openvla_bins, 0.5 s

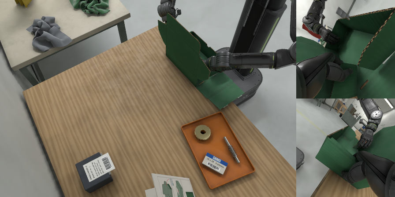R 167 -299 1378, 9 55 83, 50 69 -51, 5, tips 13 37 101, 18 53 104, 4 56 103, -10 56 102, -23 58 91. L 252 -124 1261, -20 64 75, 52 72 -47, 0, tips 24 -40 102, 17 -44 105, 4 -37 101, -10 -35 100, -23 -47 91. Base. Camera 1872, -6 -49 -87

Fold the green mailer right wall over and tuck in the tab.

128 127 125 128 128 128 1 128 128 128 128 128 128 128 128 128 128 127 128 128 128 128 128 128 128 128 128 128 0 128 128 128 128 128 128 128 128 128 128 128 128 128 128 128 128 128 128
